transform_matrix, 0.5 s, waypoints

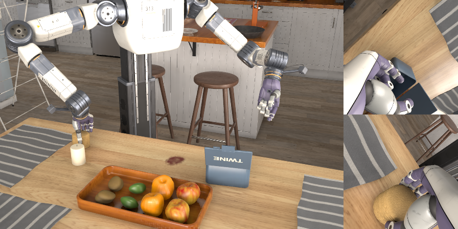R 175 -401 813, 0 0 -100, -93 36 0, 57, tips 15 11 124, 21 83 125, 4 82 125, -13 77 121, -27 80 109. L 680 136 990, 59 -76 -25, 15 -20 97, 19, tips 15 -23 124, 15 -70 125, 7 -44 74, -10 -40 66, -21 -40 59. Base. Camera 1565 -804 1535, -78 47 -40, 52 86 0
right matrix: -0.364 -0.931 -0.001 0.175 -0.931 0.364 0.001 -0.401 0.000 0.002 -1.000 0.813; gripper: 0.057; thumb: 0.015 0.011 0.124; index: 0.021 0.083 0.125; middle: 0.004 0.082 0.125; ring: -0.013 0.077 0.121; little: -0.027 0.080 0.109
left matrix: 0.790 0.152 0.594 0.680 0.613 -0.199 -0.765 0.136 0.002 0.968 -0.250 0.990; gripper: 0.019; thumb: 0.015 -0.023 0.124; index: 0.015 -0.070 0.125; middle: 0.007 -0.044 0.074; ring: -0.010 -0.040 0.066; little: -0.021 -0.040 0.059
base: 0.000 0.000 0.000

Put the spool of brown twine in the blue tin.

right matrix: -0.388 -0.922 0.000 0.182 -0.922 0.388 0.000 -0.396 0.000 0.000 -1.000 0.903; gripper: 0.041; thumb: 0.016 0.025 0.123; index: 0.021 0.074 0.124; middle: 0.004 0.076 0.124
left index: 0.016 -0.069 0.125; little: -0.022 -0.040 0.059
base: 0.000 0.000 0.001
